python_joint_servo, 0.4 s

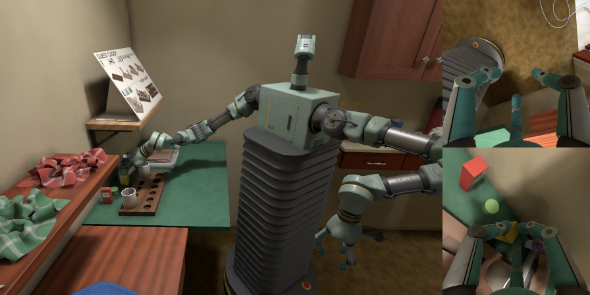R joints 40 35 -34 86 34 -97 151, 659 -428 911, 60 -47 -65, -28 -88 38, 15, tips 0 -19 146, 9 5 144, -14 10 146. L joints 25 97 -53 138 95 -79 -50, 245 416 904, 0 0 -100, 50 87 0, 60, tips 0 38 146, 33 -19 146, -33 -19 146. Torso joints 409. Base. Camera 857 648 1511, -52 -74 -43, -82 57 4
right.servo_j([0.702, 0.618, -0.587, 1.508, 0.597, -1.687, 2.629])
right.gripper.move(0.015)
right.move_thumb(0.000, -0.019, 0.146)
right.move_index(0.009, 0.005, 0.144)
right.move_middle(-0.014, 0.010, 0.146)
left.servo_j([0.432, 1.686, -0.919, 2.410, 1.661, -1.384, -0.872])
left.gripper.move(0.060)
left.move_thumb(0.000, 0.038, 0.146)
left.move_index(0.033, -0.019, 0.146)
left.move_middle(-0.033, -0.019, 0.146)
torso.move(0.409)
base.move(0.000, 0.000, 0.000)

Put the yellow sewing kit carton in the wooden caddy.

right.servo_j([0.635, 0.777, -0.618, 1.663, 0.707, -1.479, 2.432])
right.gripper.move(0.000)
right.move_thumb(0.000, -0.015, 0.145)
right.move_index(0.010, 0.006, 0.144)
right.move_middle(-0.011, 0.004, 0.144)
left.servo_j([0.432, 1.686, -0.919, 2.409, 1.659, -1.384, -0.872])
